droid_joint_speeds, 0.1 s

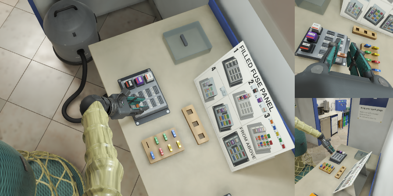R joints 141 18 48 128 68 60 119, 680 -5 122, 72 -7 -69, -10 -100 0, 28. Torso joints 535. Camera 495 -358 1297, 18 29 -94, 88 -47 2

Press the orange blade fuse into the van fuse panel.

[-0.16, -0.32, 0.13, -0.26, 0.08, 0.05, 0.09, 1.00, -0.001]
